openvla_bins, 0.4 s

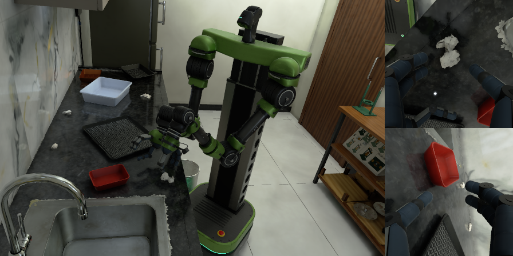R -248 110 1293, -69 54 -48, -28 -81 -51, 48, tips 0 -33 146, 12 32 147, -12 32 147. L -103 166 1242, -11 86 50, -58 35 -74, 60, tips 0 39 145, 12 -39 146, -12 -39 146. Base. Camera 1709, 11 -86 -50

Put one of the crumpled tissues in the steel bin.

128 128 128 128 128 128 95 128 128 128 128 128 128 128 128 128 124 153 143 129 120 123 109 128 128 128 128 129 128 128 129 128 128 128 128
